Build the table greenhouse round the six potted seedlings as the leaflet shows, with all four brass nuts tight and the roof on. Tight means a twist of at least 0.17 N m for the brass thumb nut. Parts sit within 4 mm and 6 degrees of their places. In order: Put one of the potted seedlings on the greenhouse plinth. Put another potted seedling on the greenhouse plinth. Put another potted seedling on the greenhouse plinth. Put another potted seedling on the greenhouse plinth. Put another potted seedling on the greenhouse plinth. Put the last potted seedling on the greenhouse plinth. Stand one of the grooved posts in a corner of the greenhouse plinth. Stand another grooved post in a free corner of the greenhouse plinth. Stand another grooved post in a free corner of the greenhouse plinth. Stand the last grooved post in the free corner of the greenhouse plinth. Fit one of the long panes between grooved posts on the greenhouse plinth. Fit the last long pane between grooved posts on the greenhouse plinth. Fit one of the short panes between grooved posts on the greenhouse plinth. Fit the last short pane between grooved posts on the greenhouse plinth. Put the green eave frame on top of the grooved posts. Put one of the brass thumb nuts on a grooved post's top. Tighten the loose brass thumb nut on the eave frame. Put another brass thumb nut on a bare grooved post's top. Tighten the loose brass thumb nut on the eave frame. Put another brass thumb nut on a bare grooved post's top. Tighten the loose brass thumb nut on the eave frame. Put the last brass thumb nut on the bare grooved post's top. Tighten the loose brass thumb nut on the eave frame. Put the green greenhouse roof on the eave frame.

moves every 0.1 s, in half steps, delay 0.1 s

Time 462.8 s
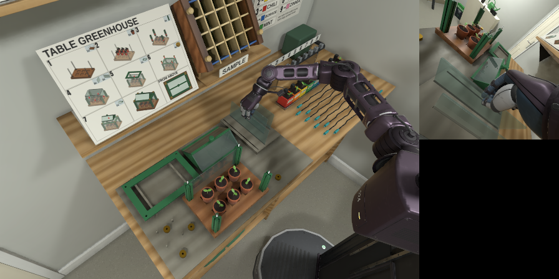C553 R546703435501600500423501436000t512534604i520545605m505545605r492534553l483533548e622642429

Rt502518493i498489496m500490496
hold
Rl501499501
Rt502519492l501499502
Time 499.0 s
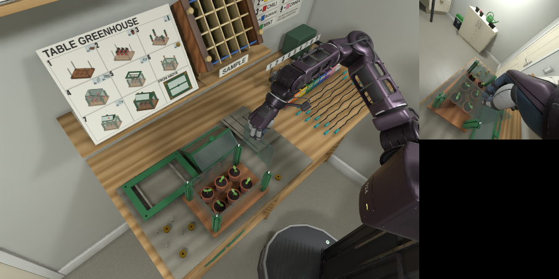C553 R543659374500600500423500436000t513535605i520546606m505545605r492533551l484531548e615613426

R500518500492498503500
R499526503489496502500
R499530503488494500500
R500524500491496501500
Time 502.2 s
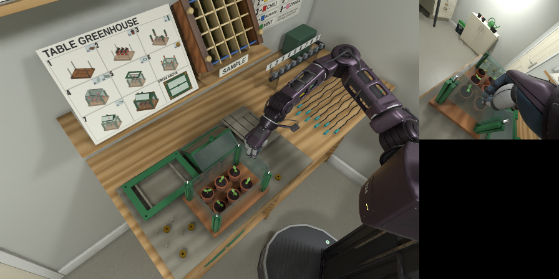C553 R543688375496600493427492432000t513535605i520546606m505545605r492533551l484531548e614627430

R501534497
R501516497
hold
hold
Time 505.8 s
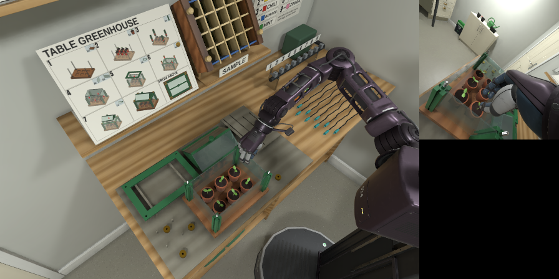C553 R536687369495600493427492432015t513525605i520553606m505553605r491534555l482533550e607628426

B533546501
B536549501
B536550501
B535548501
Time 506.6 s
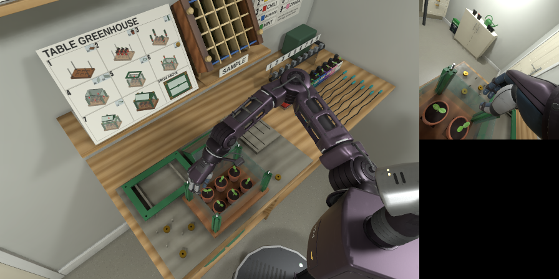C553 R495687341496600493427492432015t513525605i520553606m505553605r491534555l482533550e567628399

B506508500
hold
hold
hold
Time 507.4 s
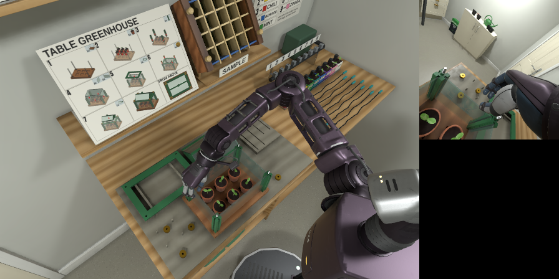C553 R492687339496600493427492432015t513525605i520553606m505553605r491534555l482533550e562628396

R495486503500506500500t500496500i500504500m500504500
R487474509502514499500t500485500i500515500m500515500
R474472519501526497500
R468480528501534497500
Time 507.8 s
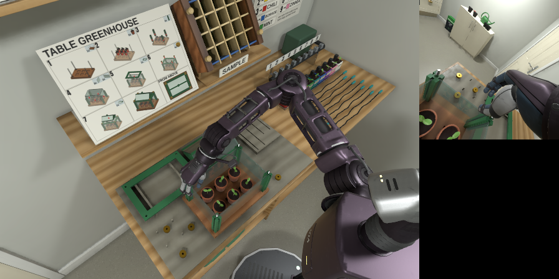C553 R490684341496600493423493437032t513517605i520562606m505562606r491534555l482533550e562627395

R463488531501538497500
R463492531501538497500
R463494531501538497500e484480486
R463494531501538497500
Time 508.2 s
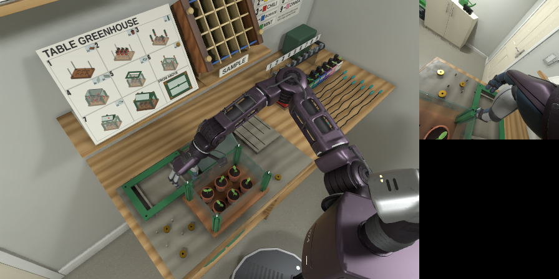C553 R484682347497600494410494456045t513511605i520568606m505568605r491534555l482533550e561623394

R463494531502540499500
R463496531502540499500
R463498531503538498500
R461498532501538497500
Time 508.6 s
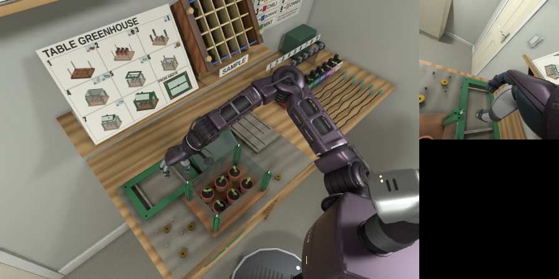C553 R475681355497600495401496485045t513510605i520568606m505568605r491534555l482533550e557620391

R463498531501540497500
R463498531502540499500e472488478
R463500531503538498500
R463502531503538498500
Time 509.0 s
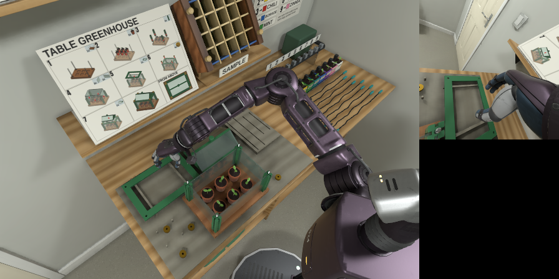C553 R467681362498600496401499512045t513510605i520568606m505568605r491534555l482533550e552619387

R463506531502538499500e469512482
R463510531502538499500e468522483
R463514531502538499500e463524479
R463518531503540501500
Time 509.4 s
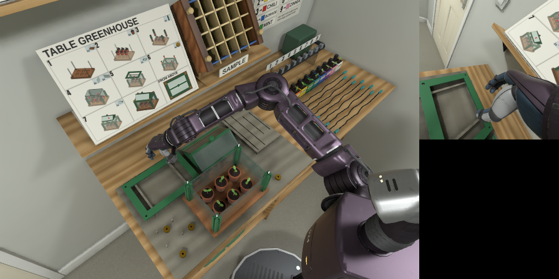C553 R460683369499600497407500537045t513510605i520568606m505568605r491534555l482533550e545620383

R463526531504540500500
R464534530503538498500
R464550530502538499500
R464566530503536501500
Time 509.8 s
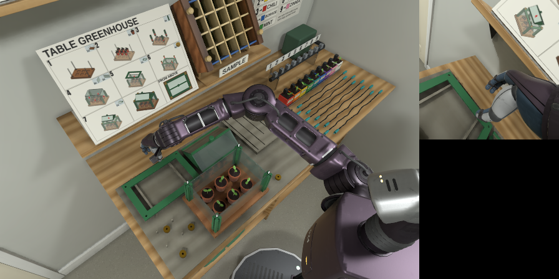C553 R452689376500600499421501561045t513510605i520568606m505568605r491534555l482533550e536625377

R468586525503530501500
R479598518503524501500
R489592509503514501500
R497574502
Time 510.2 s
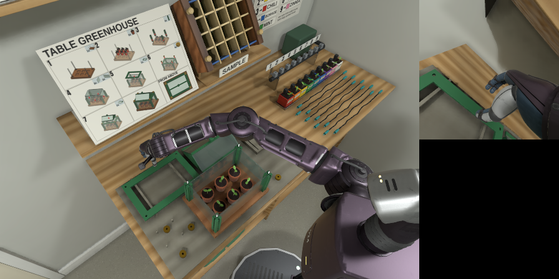C553 R447706381500600500435500576045t513510605i520568606m505568605r491534555l482533550e527639369

R500548500
R501528497
R501510497
R501502497
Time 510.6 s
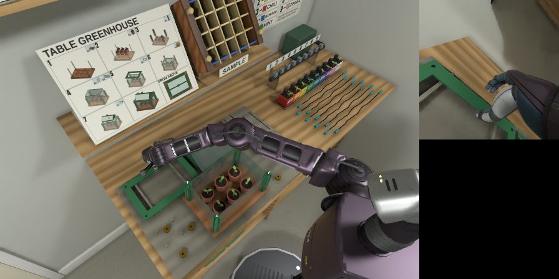C553 R446715381500600500435500576045t513510605i520568606m505568605r491534555l482533550e525647366

hold
hold
R500510496500502500500t500506500i500495500m500495500
R497522492
R497530492t500506500i500495500m500495500
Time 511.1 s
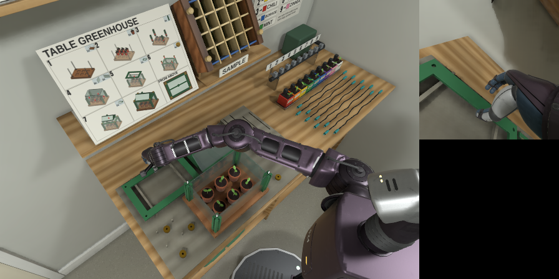C553 R446717381500600500436500577041t513513605i520566606m505566605r491534555l482533550e525648365

R500530496t500505500i500494500m500495500
R501524497t500504500i500494500m500495500
R501516497t500504500i500494500m500495500
Rt500505500i500493500m500495500
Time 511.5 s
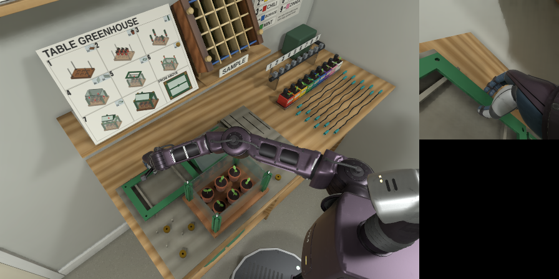C553 R445723380500600500436500577028t513519605i520559606m505560605r491534555l482533550e524653363

Rt500505500i500498500m500495500
Rt500501500m500494500
Rt500506498i499494498m500497498
Rt501518494i499488496m500492496r500501498l500500498
Rt503529489i498484495m499488494r500500497
Rt503531488i498484495m499487495
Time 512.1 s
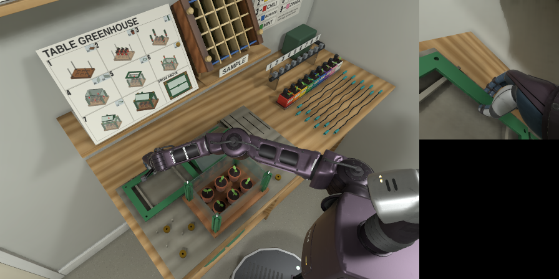C553 R445723380500600500436500577022t513521605i520555605m505555605r491534555l482533550e524654362

Rt503530488r500500498l501500498
R502498499t503529488r500500498
Ri497484494r500500498l501500498
R502496499m500487494r500500498l500500498
hold
Rr500500498l500500498
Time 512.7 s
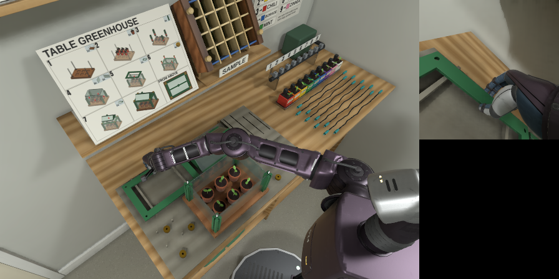C553 R445723380500600500436500577020t513522604i519555606m505555605r492534550l482533546e524654362

hold
hold
Rr500501499l502499503
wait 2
Rl501498503
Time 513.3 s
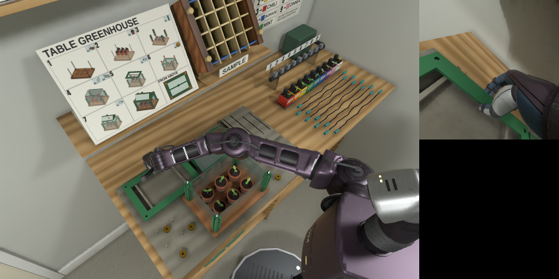C553 R445723381500600500436500577020t513522604i519555606m506555605r492534549l483532547e524653362

hold
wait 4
R502484499
R502464499
R502438499
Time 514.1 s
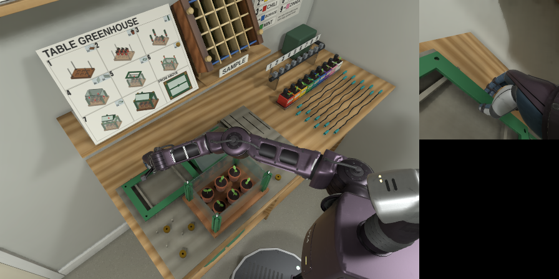C553 R445722381500600500436500577020t513522604i519555605m506555605r492534549l484530549e524653362

R502416496
R502398496
R502384496
R505380497e514430515
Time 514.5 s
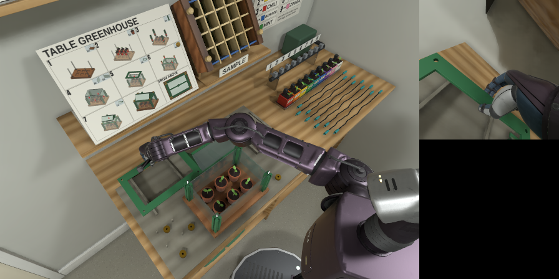C553 R445705381499600501436499577020t513522605i519554605m506554604r492534548l484530549e526643367

R511384495e518428513
R537398491499500498500e535426530
R567418486498500497500e555432548
R594450483496500498500e570444562
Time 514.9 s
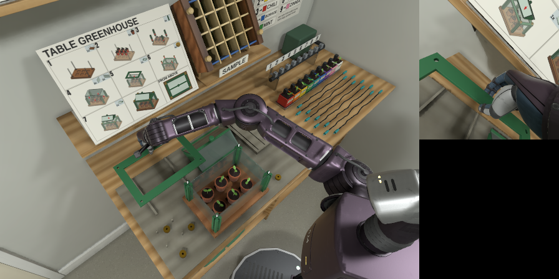C553 R450683380500600501436499577020t513522605i519554605m506554604r492534548l484530549e530629371

R609476480496500498500e576460563
R616494478495500496500e578472559
R616498478497500495500e577480553
R618500477497500495500e577474543
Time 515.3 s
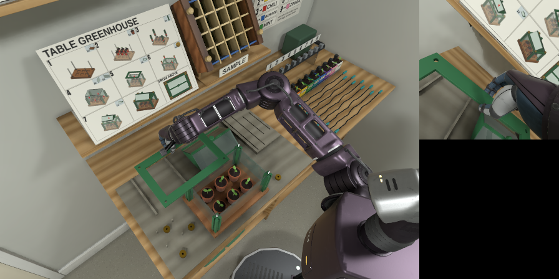C553 R471679376500600499436501577020t513521605i519554605m506554604r492534548l484530549e545619383

R618500477497500495500e576472534
R618502477e575482533
R615502479497500495500e575484528
R600506481495500496500e565484520
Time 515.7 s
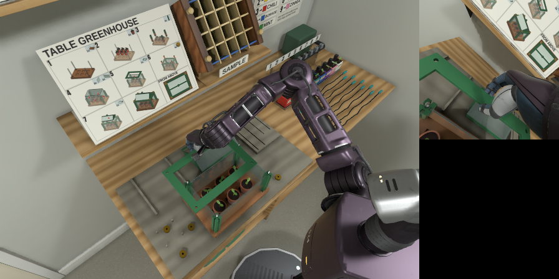C553 R494679372502600498436503576020t513521605i519554605m506554604r492534548l484530549e561615391

R577512484e547494515
R547514489
R520514494
R505510497
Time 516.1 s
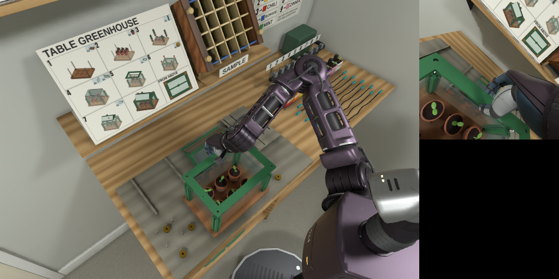C553 R508681369502600496436504576020t513521605i519554605m506554604r492534548l484530549e571613394

R501504497498502497500
hold
R501498497499500498500
hold
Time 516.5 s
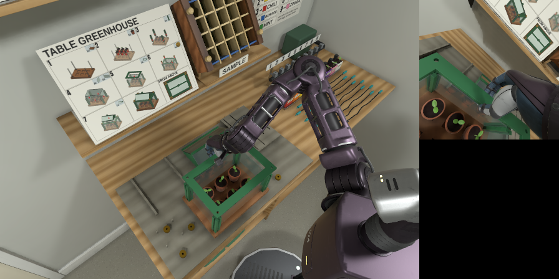C553 R508682369504600495436506577020t513521605i519554605m506554604r492534548l484530549e571614394

R501498497
hold
hold
hold
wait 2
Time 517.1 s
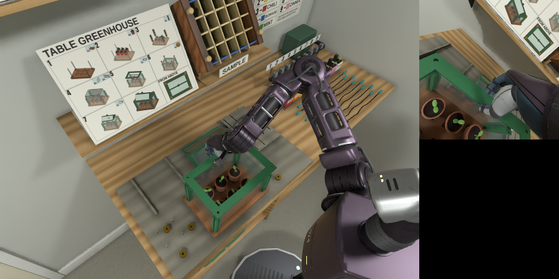C553 R508682369504600495436506577020t513521605i519554605m506554604r492534548l484530549e571614394

R499508498497500499500
R499516498496500500500
R500516500494500502500
R500510500
hold
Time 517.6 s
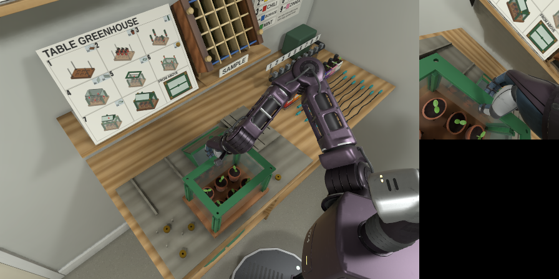C553 R507684369503600493436507576020t513521605i519554605m506554604r492534548l484530549e571616395

R501500497
hold
hold
hold
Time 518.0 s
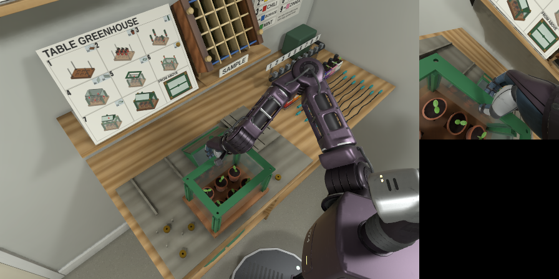C553 R507685369503600492436508576020t513521605i519554605m506554604r492534548l484530549e571616395

hold
hold
R500500496
R500500496497500499500
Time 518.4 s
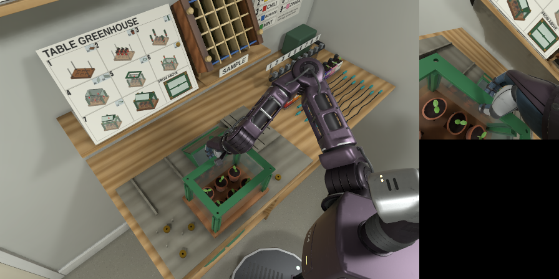C553 R507685369503600492436508576020t513521605i519554605m506554604r492534548l484530549e571616395

R500502496
R501504497
R501506497
R501506497
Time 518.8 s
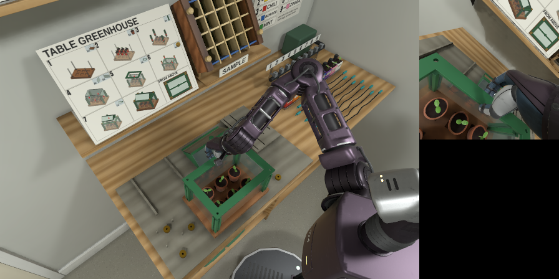C553 R507686369503600491436508576020t513521605i519554605m506554604r492534548l484530549e571617395

R501506497
R501506497
R501504497
R501502497
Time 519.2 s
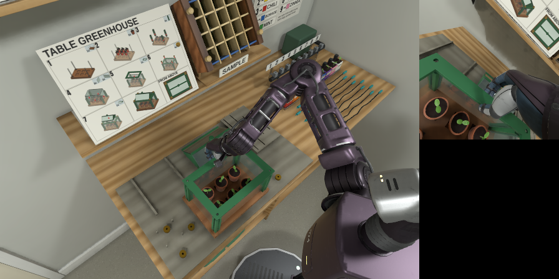C553 R507688369503600491436508576020t513521605i519554605m506554604r492534548l484530549e570618396

hold
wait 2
R501500497
R502504499
R502510499
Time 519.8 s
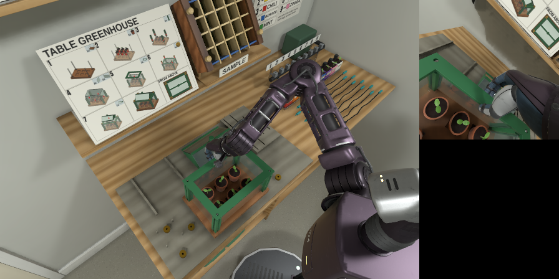C553 R507688369503600491436508576020t513521605i519554605m506554604r492534548l484530549e570618396

R501512497
R501510497
R501508497
R501506497
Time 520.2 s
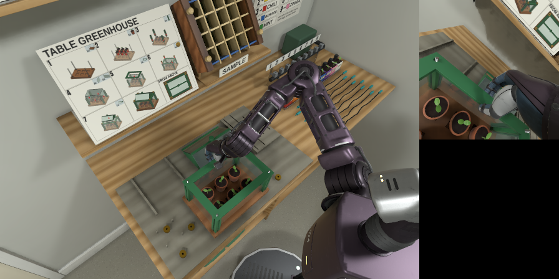C553 R507691369503600491436508576020t513521605i519554605m506554604r492534548l484530549e569619396

R501508497
R501508497
R499498498
R501498497
